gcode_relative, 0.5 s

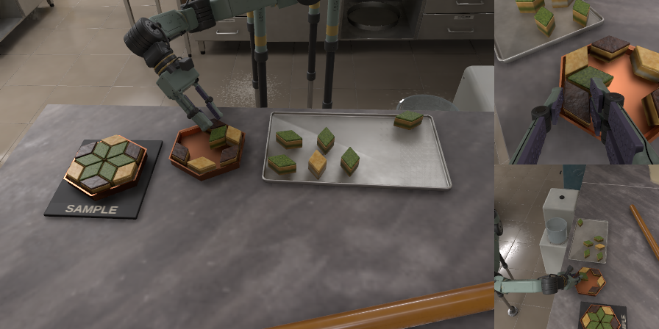R 718 -366 910, 54 51 -67, 69 -73 0, 33. Camera 1503 -343 1541, -69 5 -72, 15 99 -7

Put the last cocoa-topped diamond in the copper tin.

G91 G1 X-0.1 Y0.1 Z-0.3 A0.0 B0.0 C0.0 S43.1
